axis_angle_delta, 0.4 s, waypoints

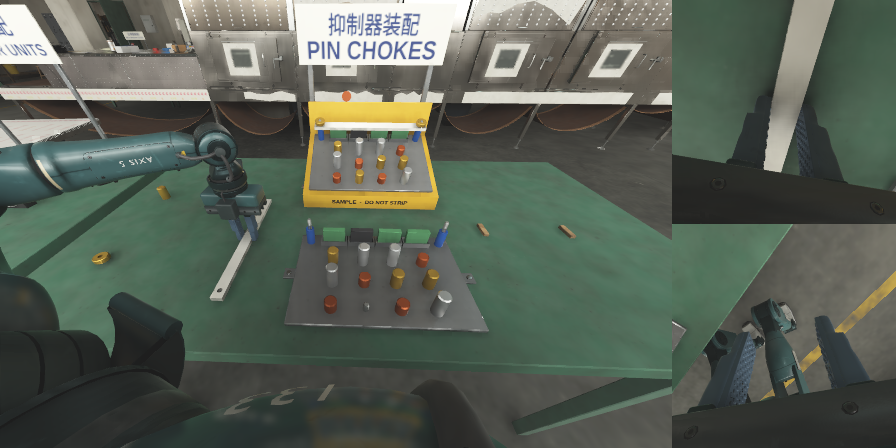R 341 -331 1054, 0 0 -100, -30 -96 0, 50. L 380 370 865, 0 -1 -100, 33 -94 1, 22. Base. Head 23 40. Camera 108 33 1217, 71 30 -64, 39 -92 0

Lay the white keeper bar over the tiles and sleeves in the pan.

right position: 0.0 0.0 0.0; rotation: -0.74 0.15 0.66 0.1
left position: 0.0 0.0 1.2; rotation: 0.00 0.00 -1.00 1.0; gripper: 0.0
base: 0.0 0.0 0.0
